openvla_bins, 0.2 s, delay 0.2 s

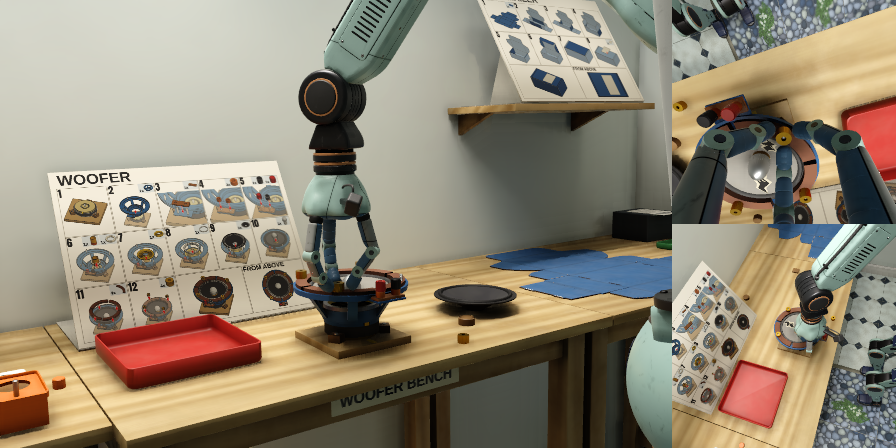R 3 78 961, 3 99 14, -96 -1 27, 23, tips 0 -19 147, 16 10 146, -17 10 146. Base. Camera 321, -3 -99 -14

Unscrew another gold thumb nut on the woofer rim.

128 128 128 130 208 139 41 128 128 128 128 128 128 128 128 128 128 128 128
